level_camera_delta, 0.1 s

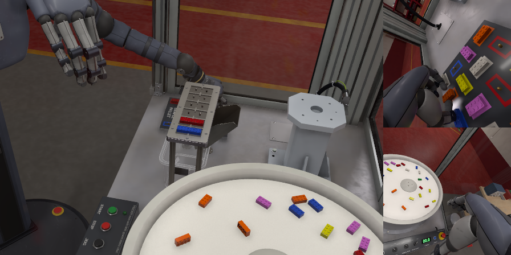R -153 342 587, 0 100 0, 68 0 -73, 96, tips 15 -12 123, 21 106 124, 4 106 125, -13 107 122, -28 104 102. L 133 978 1368, 7 95 31, -98 1 19, 13, tips 16 -27 107, 17 -65 108, 7 -45 62, -10 -43 56, -22 -41 51. Base. Camera 1721, 4 62 78, 100 -6 0

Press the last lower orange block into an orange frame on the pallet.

R500500500 L500492506500500502498t501498500i500499500m500502506r500502505l501502503 B500500500
